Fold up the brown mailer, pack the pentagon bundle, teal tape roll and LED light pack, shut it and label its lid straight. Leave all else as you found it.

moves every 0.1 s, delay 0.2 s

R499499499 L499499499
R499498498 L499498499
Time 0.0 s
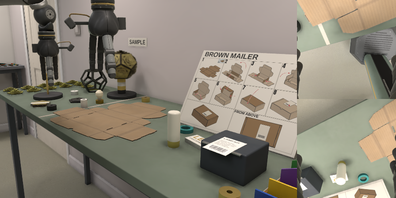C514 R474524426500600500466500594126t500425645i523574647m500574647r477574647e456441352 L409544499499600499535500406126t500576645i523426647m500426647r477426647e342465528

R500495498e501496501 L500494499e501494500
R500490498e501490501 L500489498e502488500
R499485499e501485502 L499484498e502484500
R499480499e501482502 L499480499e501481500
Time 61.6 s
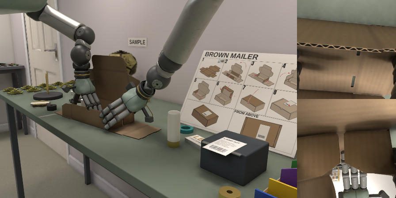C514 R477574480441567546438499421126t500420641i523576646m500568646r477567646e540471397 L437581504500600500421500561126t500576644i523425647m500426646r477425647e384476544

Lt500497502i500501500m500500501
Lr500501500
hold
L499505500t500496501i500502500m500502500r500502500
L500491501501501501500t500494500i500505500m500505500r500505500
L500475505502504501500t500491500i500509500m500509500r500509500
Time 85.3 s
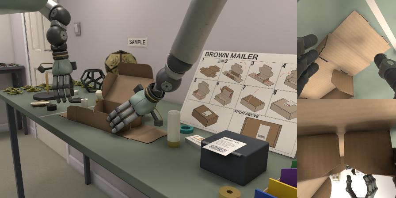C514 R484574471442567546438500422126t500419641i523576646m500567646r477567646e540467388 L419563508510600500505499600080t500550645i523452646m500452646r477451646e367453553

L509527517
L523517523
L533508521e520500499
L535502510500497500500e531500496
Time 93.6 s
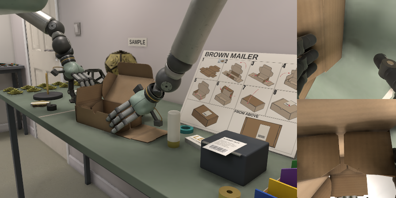C514 R484574471442567546438500422126t500419641i523576646m500567645r477566646e540468388 L433565513539587469432550554079t500549645i523451647m500452647r477449646e344460550

hold
Lr500501500
Lr500501500
Rt500505502m500496501r500494501 L501499496t500498500i500503500m500503500r500504500
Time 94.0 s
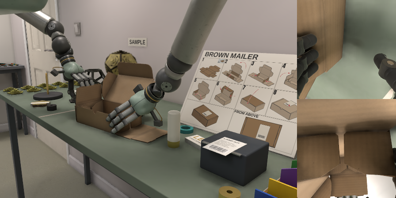C514 R484574471442567546438500422126t500419641i523576646m500567645r477566646e540468388 L433565513539586469432550554079t500549645i523451647m500452647r477450646e344461550

Rt500499500m500500501r500500501 L504499490t500496500i500505500m500504500r500506500
Ri500501500m500501500r500501500 L506499486i500505500m500504500
Ri500501499 L507499484i500505500m500504500r500505500
R499501499t500500501i500502499m500501500r500500501 L509499484501499501500t500498500i500505500m500505500r500505500
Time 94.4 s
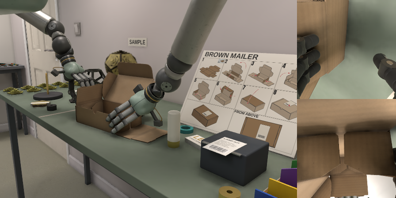C514 R484574471442567546438500422126t500418640i523576646m500569645r477568646e540468388 L434565511539587469432550554074t500548645i523456647m500456647r477455646e345461550

Rt500500501r500501500 L512500485501500502500t500498500i500505500m500505500r500505501
Rt500499500i500503498m500503500r500502500 L514501486502500503500t500497500i500505500m500505500r500505501
Ri500502499m500502500r500502500 L515502486502500503500t500496500i500505500m500505500r500505501
Ri500501500 L515502486503500504500t500495500i500505501m500505501r500504501
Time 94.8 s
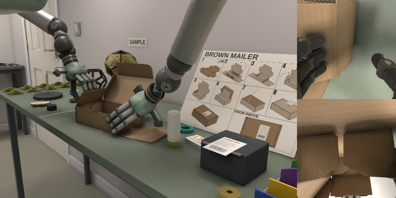C514 R484574471443567547437501422126t500414639i523577645m500570645r477570646e540468388 L438564506538587470431548554063t500545645i523463646m500465646r477464646e349463551

Ri500499501 L514503487506500507500t500495500i500504501m500504501r500504501
Ri500497501r500499500 L512505489509500511500t500495499i500505500m500505500r500504500e554496499
Ri500497501 L510509490512500516500t500495500i500505500m500505500r500505500
Rt500503502i500497501 L507513492514500519500t500495500i500506500m500505500r500504500
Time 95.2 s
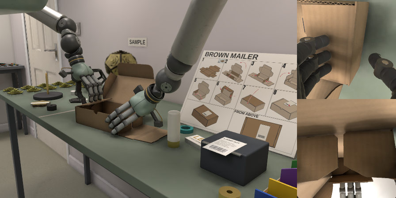C514 R484575471443567547437501422126t500413638i523579644m500572645r477572645e540468388 L445565501531592476428539557052t500541645i523469647m500471647r477472646e362464551

Ri500497502 L504515495516500520500t500495500i500505500m500505500r500503501
Rt500504502 L500515499516500520500t500495500i500505500m500499500r500498501
Rt500504502 L498513500515500518500t500495500i500505500m500498500
Rt500504502 L496511501513500515500t500495500i500501500e550501469
